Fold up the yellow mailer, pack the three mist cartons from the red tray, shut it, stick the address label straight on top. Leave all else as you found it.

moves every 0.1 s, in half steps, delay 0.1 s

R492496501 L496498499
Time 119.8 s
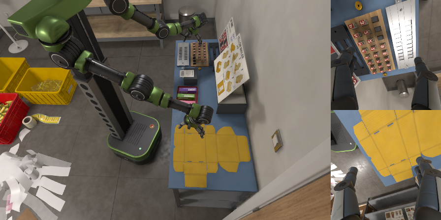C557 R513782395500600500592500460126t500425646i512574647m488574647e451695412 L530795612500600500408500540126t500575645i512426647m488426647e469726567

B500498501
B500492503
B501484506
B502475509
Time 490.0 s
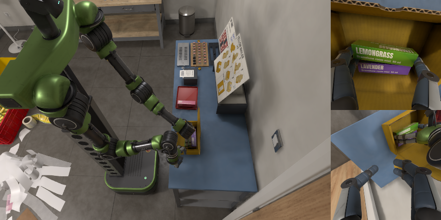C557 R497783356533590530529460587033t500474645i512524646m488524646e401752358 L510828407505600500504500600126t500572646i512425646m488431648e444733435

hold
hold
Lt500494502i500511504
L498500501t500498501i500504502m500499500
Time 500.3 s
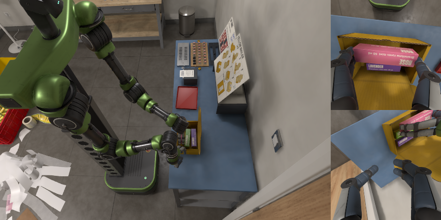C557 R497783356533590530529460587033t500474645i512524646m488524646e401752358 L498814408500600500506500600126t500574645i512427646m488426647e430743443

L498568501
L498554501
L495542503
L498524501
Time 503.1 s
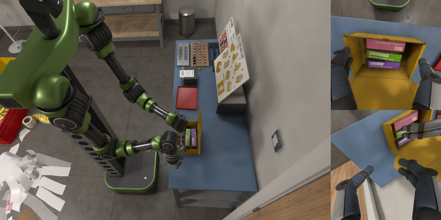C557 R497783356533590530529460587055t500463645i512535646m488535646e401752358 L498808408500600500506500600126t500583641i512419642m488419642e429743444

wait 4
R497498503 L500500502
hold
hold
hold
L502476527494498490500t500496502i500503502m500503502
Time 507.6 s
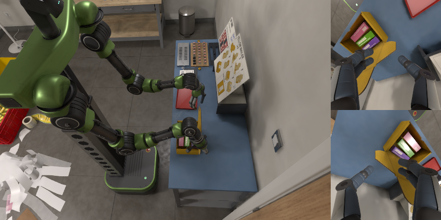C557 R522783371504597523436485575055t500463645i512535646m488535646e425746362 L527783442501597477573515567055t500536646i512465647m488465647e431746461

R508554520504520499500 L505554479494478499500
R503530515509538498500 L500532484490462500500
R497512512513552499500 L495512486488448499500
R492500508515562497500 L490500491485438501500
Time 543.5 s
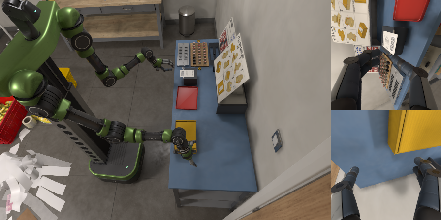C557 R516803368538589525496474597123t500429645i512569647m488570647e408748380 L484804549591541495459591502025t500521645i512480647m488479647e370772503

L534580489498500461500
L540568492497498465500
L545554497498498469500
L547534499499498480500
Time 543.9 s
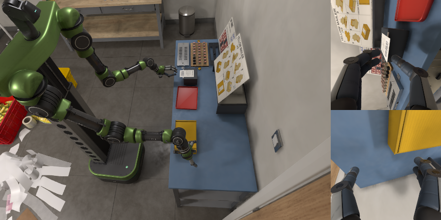C557 R516803368538589525496474597123t500429645i512569647m488570647e408748380 L491816547598521494479598501025t500521645i512480647m488479647e369772502

L543520498500498488500
L539506498
L535502497500500498500
L525498498
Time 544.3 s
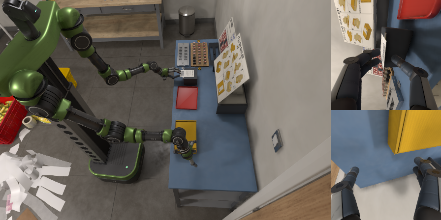C557 R516803368538589525496474597123t500429645i512569647m488570647e408748380 L499820547599514495486599501025t500521645i512480647m488479647e374771505

hold
hold
hold
hold
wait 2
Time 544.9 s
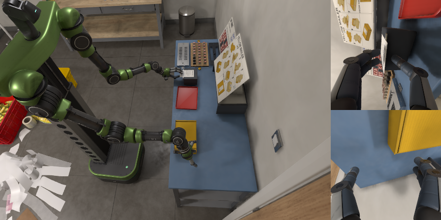C557 R516803368538589525496474597123t500429645i512569647m488570647e408748380 L501820547599514495486599501025t500521645i512480647m488479647e377770506

L498496500
hold
hold
L496498499
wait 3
Lt500495500i500505500m500505500
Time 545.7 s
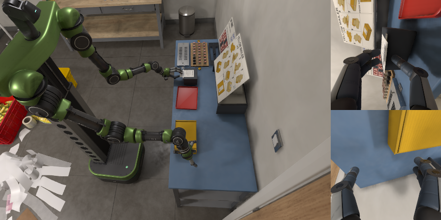C557 R516803368538589525496474597123t500429645i512569647m488570647e408748380 L501820547599514495486599501025t500521645i512480647m488479647e377770506

hold
Lt500495500i500506500m500505500
Lt500495500i500506500m500505500
Lt500495500i500506500m500505500
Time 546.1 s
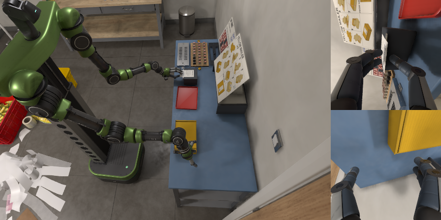C557 R516803368538589525496474597123t500429645i512569647m488570647e408748380 L501820547599514495486599501014t500516645i512485647m488484647e377770506

Lt500495500i500506500m500505500
Lt500495500i500506500m500505500
Lt500495500i500506500m500505500
Lt500495500i500501499m500505500
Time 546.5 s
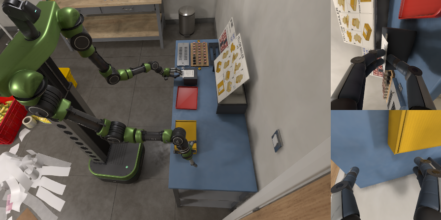C557 R516803368538589525496474597123t500429645i512569647m488570647e408748380 L501820547599514495486599501003t500510646i512491647m488490647e377770506

Lt500496500m500505500
L498494500t500493496i500508496m500505497
L496482499t500484491i500517493m500513493
L494468499t500475484i500523489m500520489
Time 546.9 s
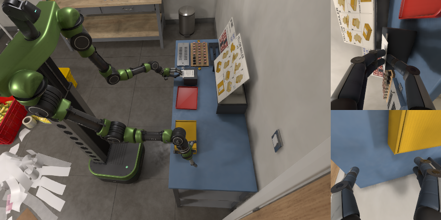C557 R516803368538589525496474597123t500429645i512569647m488570647e408748380 L501819547599514495486599501000t500507645i512492647m488492647e377770506

L490454497t500475484m500520489
L486442496i500522489m500520489
L487430494
L489426480
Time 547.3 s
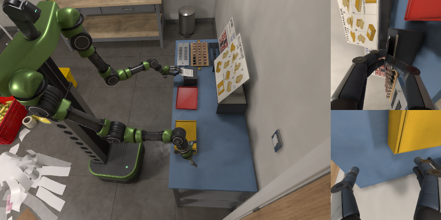C557 R516803368538589525496474597123t500429645i512569647m488570647e408748380 L500812546599514495486599501000t500505644i512494646m488493646e375771505

L492430458
L495440426
L497450396
L496460374
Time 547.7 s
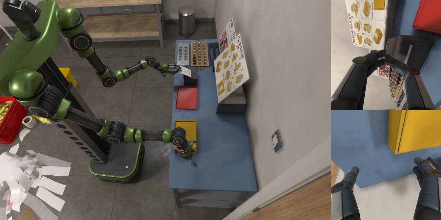C557 R516803368538589525496474597123t500429645i512569647m488570647e408748380 L499801539599514495486599501000t500505644i512494646m488493646e370772502

L498470364
L496482360500502498500
L496492360
L496496360
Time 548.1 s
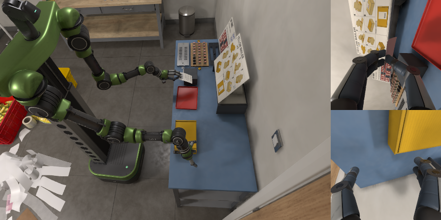C557 R516803367538589525496474597123t500429645i512569647m488570647e408748380 L499797516599514495486599501000t500505644i512494646m488493646e363772497

L496496360
L494498360
L494498360
L495498360500502500500
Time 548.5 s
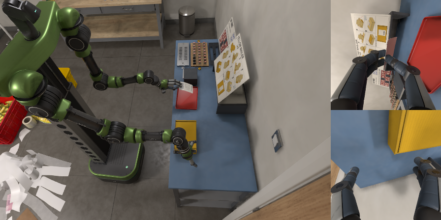C557 R516803367538589525496474597123t500429645i512569647m488570647e408748380 L498796493599514495486599501000t500505644i512494646m488493646e359772496

L495500360
L496498360
L496498360t500478486i500522488m500519490
L496498360
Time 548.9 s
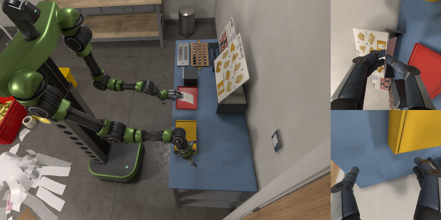C557 R516803367538589525496474597123t500429645i512569647m488570647e408748380 L498796469599514495486599501000t500505644i512494646m488493646e361772495

L494498360500502500500
L494498360
L494498360
L496500366
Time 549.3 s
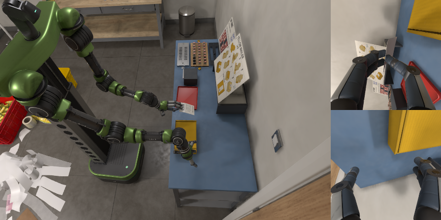C557 R516803367538589525496474597123t500429645i512569647m488570647e408748380 L498796446599514494486599501000t500505644i512495646m488493646e368772491

L496502376
L496504390500502500500
L496504404
L496506415
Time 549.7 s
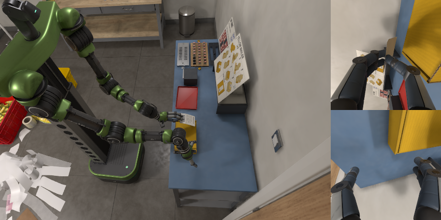C557 R516804367538589525496474597123t500429645i512569647m488570647e408748380 L497797425599514494486599501000t500505644i512495646m488493646e376770483

L496508419
L496508420
L496508420
L498506435
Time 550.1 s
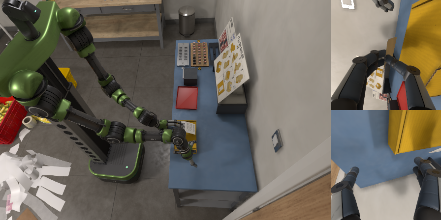C557 R516803367538589525496474597123t500429645i512569647m488570647e408748380 L497799411599514494486599501000t500505644i512495646m488493646e381768475

L498504459
Lt500478487i500523487
hold
hold
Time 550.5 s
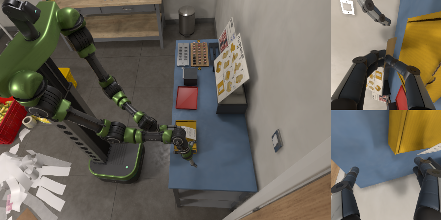C557 R516804367538589525496474597123t500429645i512569647m488570647e408748380 L497799404599514494486599501000t500505644i512495646m488493646e384765470

hold
hold
L497498504
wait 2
L499498504
hold
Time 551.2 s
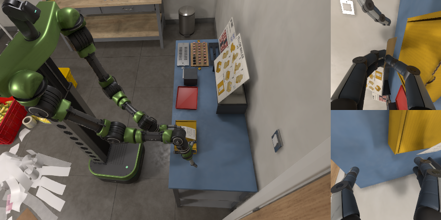C557 R516804367538589525496474597123t500429645i512569647m488570647e408748380 L497799404599514493486599501000t500505644i512495646m488493646e384765470

hold
hold
L498516500499502506500
L498534500501504510500
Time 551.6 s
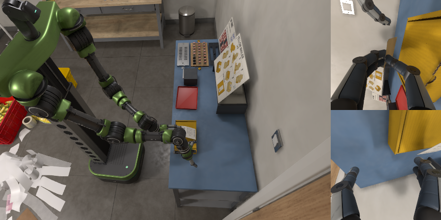C557 R516804367538589525496474597123t500429645i512569647m488570647e408748380 L497800404599514493486599501000t500505644i512495646m488493646e384765470

L496544501502504516500
L494542501501504520500
L490532502500502524500
L488526502502502527500
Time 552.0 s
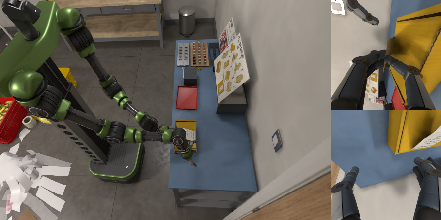C557 R516804367538589525496474597123t500429645i512569647m488570647e408748380 L496807404597523491477597502000t500505644i512495646m488493646e385765469

L484524502502500529500
L484520502502500527500i500524486m500519491
L488516502501500518500
hold
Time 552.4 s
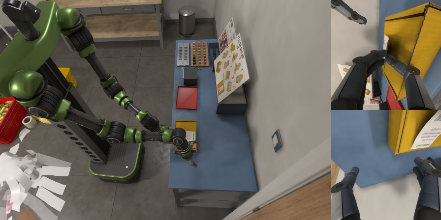C557 R516803367538589525496474597123t500429645i512569647m488570647e408748380 L494811404592538491462592503000t500505644i512495646m488493646e387764469

L496502501501500504500
L498498502
hold
hold
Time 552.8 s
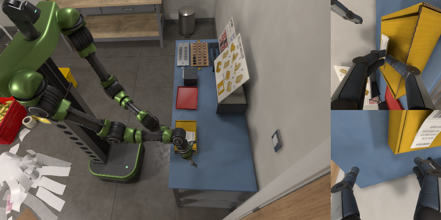C557 R516804367538589525496474597123t500429645i512569647m488570647e408748380 L494812404591541492459591504000t500505644i512495646m488493646e388764468

R502516531502492500500 L498498500500498500500
R507534560504484501500 L496498499500496500500
R510548582504478499500 L496498499500494500500
R510550582504480499500 L496498499498494500500
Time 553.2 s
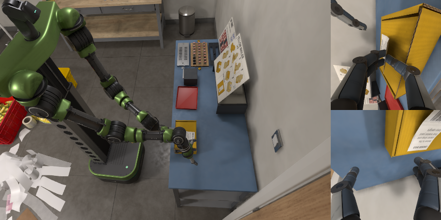C557 R517807373536589528491473596123t500429645i512569647m488570647e409748381 L494812404591541493459591504000t500505644i512495646m488493646e388764468

R506546570504486499500 L496498499
R505542551
R501538535
R498534524
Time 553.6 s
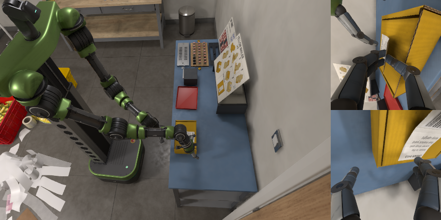C557 R518815384534588533484471594123t500429645i512569647m488570647e411746384 L493812404591541495459591502000t500505644i512495646m488493646e388763467

R498528514
R499526508
R499524504
R497526504
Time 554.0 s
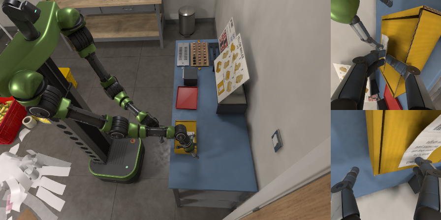C557 R519820386534588533484471594124t500429645i512571646m488570647e412745385 L493812404591541495459591502000t500505644i512495646m488494646e388763467

hold
R495518505i500494503
Ri500491504
R493512505494500501500i500489504
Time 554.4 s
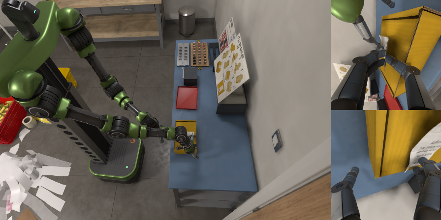C557 R519822386534587535484469593126t500429645i512577644m488570647e414743385 L493812404591541495459591502000t500505644i512494646m488494646e388763467

Ri500487505
Ri500486505 Lt500479488i500525485
Ri500485506 Lt500489495i500513494m500509496
Ri500484506 L499498504t500499500i500501500m500501500
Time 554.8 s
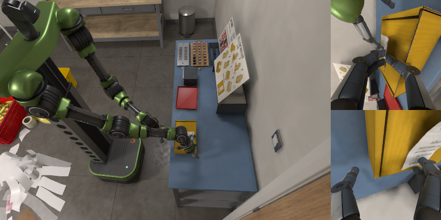C557 R519821386534587536483468593126t500429645i512576644m488570647e415742385 L493812404591541495459591502000t500506644i512495646m488494646e388763467

Ri500482506 L499498506t500501500i500499500m500498500
Ri500481506 L499496506t500502500i500497500m500497500
Ri500480506 L499496506t500504499i500496499m500496499
Ri500479506 L499494504t500507500i500493500m500494500
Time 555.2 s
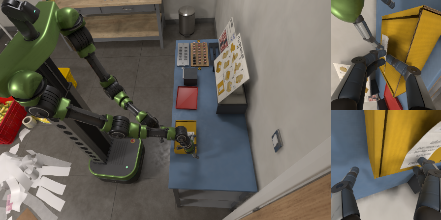C557 R519821386534587536483468593126t500429645i512575644m488570647e415742385 L493812404591541495459591502000t500508645i512492647m488492646e388763467

Ri500478506 L497494504t500508500
Ri500477506 L495494503t500507501m500496501
Ri500476506 L492496503t500505500
R494514501i500475506 L490498502t500503500
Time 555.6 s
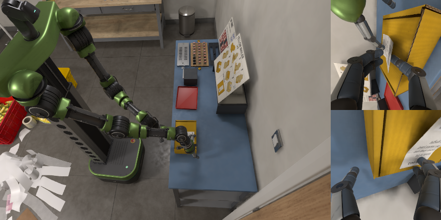C557 R519821386534587536483468593126t500429645i512575645m488570647e415742385 L493811404591541495459591502014t500518645i512486647m488487646e388764468

Ri500474507 L486498502
Ri500473507 L484498502t500499500
Ri500472507 L479498503t500498500
Ri500471507 L475498502t500496499
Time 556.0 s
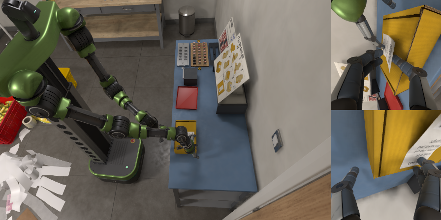C557 R519821387533587537483467593126t500429645i512575645m488570647e415742385 L492811405591540495460591502018t500521646i512486647m488486647e387764468

Ri500470507 L473498502t500495498
Ri500469507 L471498502t500495498
Ri500468507 L469496502t500494498
Ri500467507 L465494501t500494498
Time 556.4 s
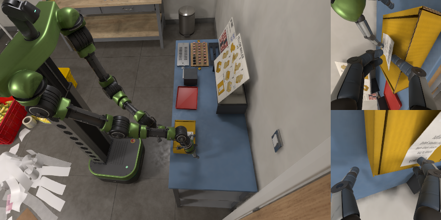C557 R519821387533587537482467593126t500429645i512574645m488570647e414742385 L489811405591540495460592502016t500519647i512486647m488486647e385765469

L467494501t500494497
Ri500465507
hold
Ri500466506
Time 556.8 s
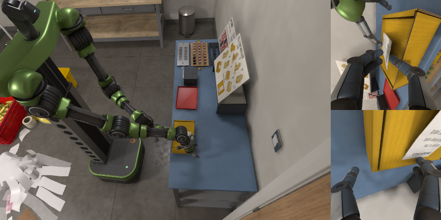C557 R519821387534587537483467593125t500429645i512572646m488570647e415742385 L485810405591541495460591502012t500515645i512486647m488486647e383766471

Ri500465506
hold
Lt500499500
Ri500464505
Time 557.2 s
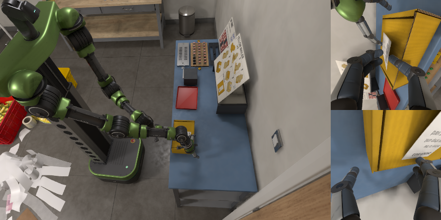C557 R519821387533587537483467593125t500429645i512572646m488570647e415742385 L485810405591541495459591502011t500514644i512486647m488486647e382766471

Lt500500501
Ri500463505 Lt500502501
hold
hold
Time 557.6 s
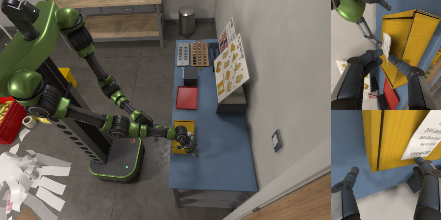C557 R519821387534587537483467593124t500429645i512571646m488570647e415742385 L484810405591541495459591502012t500515645i512486647m488486647e382766471

R494508497i500463505
R492498497
R489486494
R481480491490500499500
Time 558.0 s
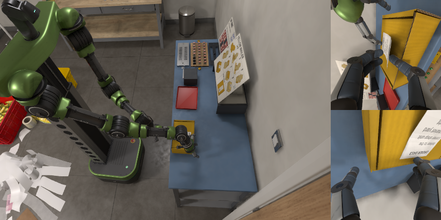C557 R519820387533587536483468593122t500429645i512566648m488570647e415742385 L485810405591541495459591502013t500515645i512486647m488486647e382766471

R473482492 L502500498
R466488495i500480501 L504500499
R470494498i500490500 L508502499
Ri500499500 L510502499
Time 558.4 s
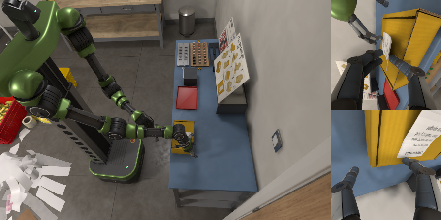C557 R516816386534588534483470594111t500429645i512544651m488570647e409748385 L485810405591541495459591502013t500515645i512486647m488486647e383766471

R488500500i500507500
Ri500512499
Ri500516498
Ri500518497
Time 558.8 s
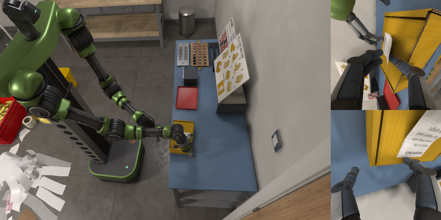C557 R514817386534588533483471594114t500429645i512550651m488570647e406750385 L487811405591541495459591502013t500515645i512486647m488486647e384766470

Ri500515497
R498498502i500511497
R498492502t500498500i500509498m500502500
R498482502
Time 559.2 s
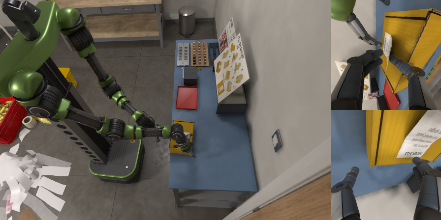C557 R514817386534588533483471594123t500429645i512567647m488570646e406750385 L487810405591541495459591502013t500515645i512486647m488486647e384766470

R494476499m500502500
R486484496502502500500
R484496496502496500500
R490510501502482500500
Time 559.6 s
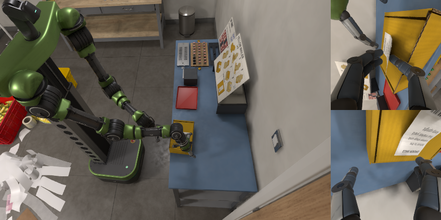C557 R513814385534588533484471594126t500427645i512572646m488572646e405751385 L487810405591541495459591502013t500515645i512486647m488486647e384766470

R495512503502476500500
R499510504
hold
hold
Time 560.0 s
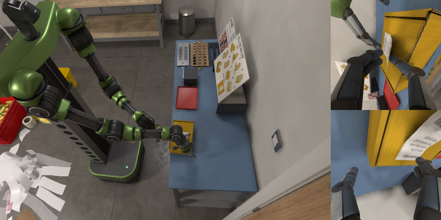C557 R512816386530588537474470592126t500427645i512572646m488572646e405752384 L487811405591541495459591502013t500515645i512486647m488486647e384766470

hold
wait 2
R493514503
R490528502
R490538501
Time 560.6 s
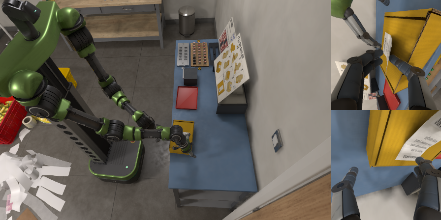C557 R512816386530588538474470592126t500427645i512572646m488572646e405751384 L487810405591541495459591502013t500515645i512486647m488486647e384766470

R494536499
R496526499
R498518502
R502514502i500494502
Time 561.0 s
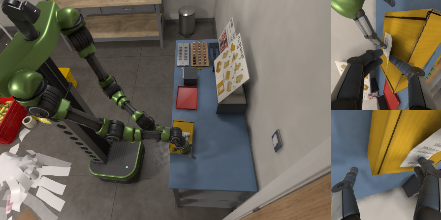C557 R512821385530587538474469591126t500427645i512576645m488572646e405751384 L487810405591541495459591502013t500515645i512486647m488486647e384766470

R508512503i500493503
R512510502i500491504
R518508503i500488505
R522506501i500486506
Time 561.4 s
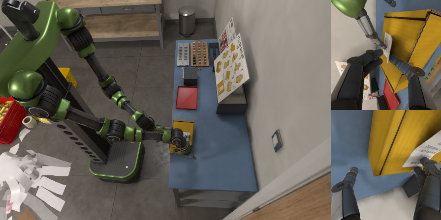C557 R513822385529587540473468591126t500427645i512580643m488572646e407749383 L487810405591541495459591502013t500515645i512486647m488486647e384766470

R522506499i500483507
R520506499i500481507
R516504498i500479508
Ri500477508
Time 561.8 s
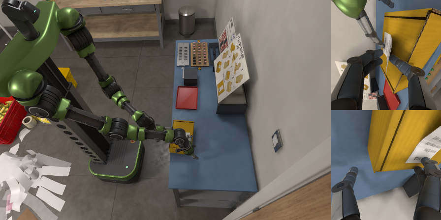C557 R517822385529587540473468591126t500427645i512581643m488572646e412745383 L487810405591541495459591502013t500515645i512486647m488486647e384766470

R504502501i500475508
R498492500i500474508
R496480499i500473508
R496470499i500474507
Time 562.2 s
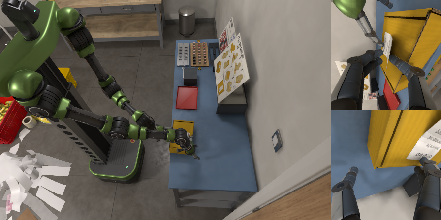C557 R518821385529587540473468591126t500427645i512577644m488572646e414743383 L487810405591541495459591502013t500515645i512486647m488486647e384766470

R496464499
R496472501i500486503
R496482501i500498501
Ri500514497
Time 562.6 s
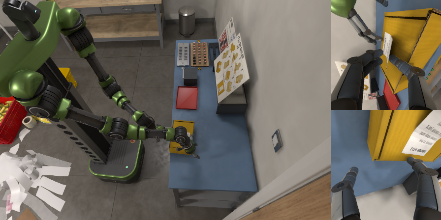C557 R518817385530588538474469591119t500427645i512553651m488572646e412745383 L487811405591541495459591502013t500515645i512486647m488486647e384766470

Ri500518496
Ri500515496
hold
L496498501500502500500
